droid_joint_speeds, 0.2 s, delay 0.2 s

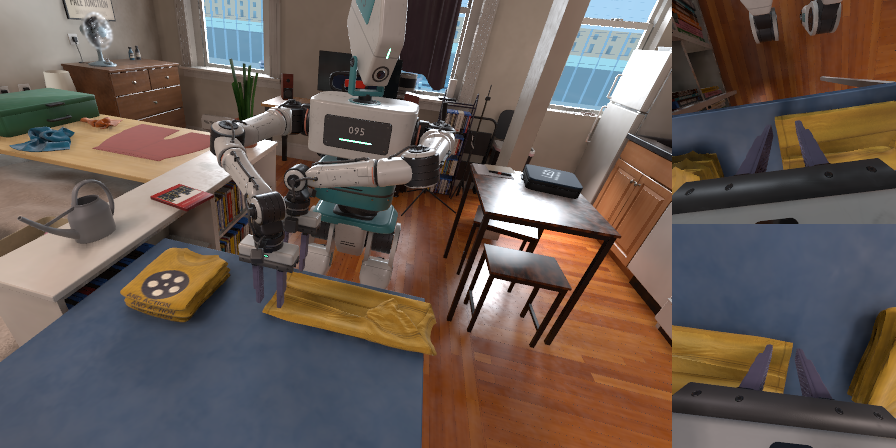R joints 89 15 -101 65 95 -79 -131, 559 -93 848, -1 0 -100, 1 -100 0, 42. L joints 93 -4 -104 86 88 -76 92, 408 -92 848, 10 0 -99, -1 100 0, 42. Torso joints 344. Base. Camera 1121 174 1442, -84 -18 -51, -26 96 9

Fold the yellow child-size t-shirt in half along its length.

[-0.10, 0.12, 0.04, 0.07, -0.02, 0.14, -0.05, 0.67, -0.11, -0.13, -0.02, -0.28, 0.08, -0.07, -0.16, 0.67, 0.000, 0.000, 0.000, 0.00]
